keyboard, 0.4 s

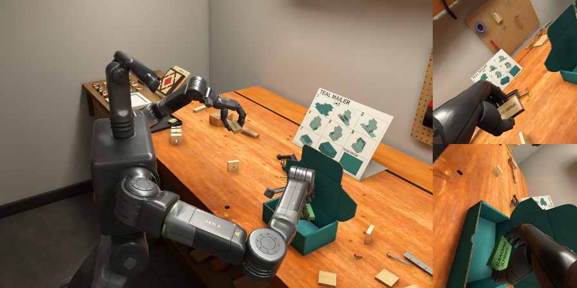R 294 819 1090, 35 94 1, -4 0 100, 70, tips 16 4 125, 21 89 126, 5 90 126, -12 85 122, -27 87 109. L 75 674 1444, 25 97 6, -94 25 -22, 30, tips 15 -22 125, 20 -67 125, 3 -67 125, -12 -66 122, -27 -89 109. Base. Camera 934, 0 46 89, 100 0 0

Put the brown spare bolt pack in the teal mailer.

R> d5 f6 w4 x15 middle -1 1 0 L> x15
